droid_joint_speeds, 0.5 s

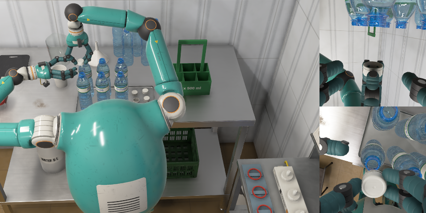R joints 132 28 -76 76 -57 98 -20, 375 88 303, -1 1 -100, 18 -98 -1, 23, tips 0 -20 145, 12 19 146, -12 20 146. L joints 27 80 -6 127 -23 37 25, 367 129 291, 16 -99 -2, 99 16 -1, 71, tips 0 45 145, 12 -44 147, -12 -44 147. Torso joints 477. Base. Camera -1000 70 1384, 68 -17 -71, -21 -98 3

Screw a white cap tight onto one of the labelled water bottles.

[-0.05, -0.03, 0.12, 0.00, -0.10, 0.08, -0.91, 0.94, 0.000, 0.000, 0.000, 0.000, 0.000, 0.000, 0.000, 0.000, 0.000, 0.52, 0.52, -0.57, 0.05, -0.51, 0.24, 0.51, 0.43, 0.000, 0.000, 0.000, 0.000, 0.000, 0.000, 0.000, 0.000, 0.000, -0.004, 0.000, 0.000, 0.000]
